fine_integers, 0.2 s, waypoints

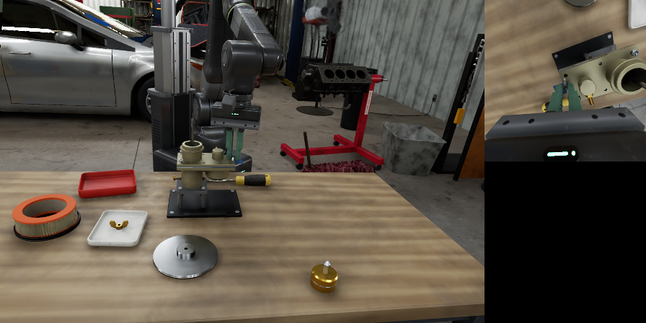R 386 -262 141, 0 0 -100, -84 -54 0, 10. Base. Camera 863 -846 439, -56 73 -39, 77 63 7
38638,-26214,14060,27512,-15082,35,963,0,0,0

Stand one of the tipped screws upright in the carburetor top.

38608,-26267,15706,27768,-13753,-1094,0,8,11,0
